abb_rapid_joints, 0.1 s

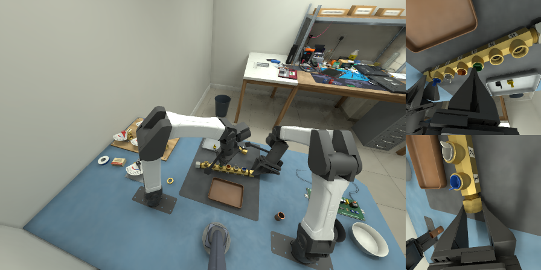R joints 16 33 95 79 67 99, 320 -113 26, -51 25 -83, 86 10 -50, 31. L joints 49 13 101 52 94 15, 287 42 68, 22 -13 -97, 54 84 1, 0. Camera -83 24 645, 66 21 -72, 30 -95 0
T_ROB_R: MoveAbsJ [16.4,32.7,95.4,78.5,67.5,99.2], vmax, fine, tool0;
T_ROB_R: g_MoveTo 31.3;
T_ROB_L: MoveAbsJ [48.8,12.6,101.4,52.0,94.3,15.2], vmax, fine, tool0;
T_ROB_L: g_MoveTo 0.0;

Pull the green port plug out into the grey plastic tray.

T_ROB_R: g_MoveTo 21.3;
T_ROB_L: MoveAbsJ [48.7,11.5,101.5,52.1,92.0,7.1], vmax, fine, tool0;
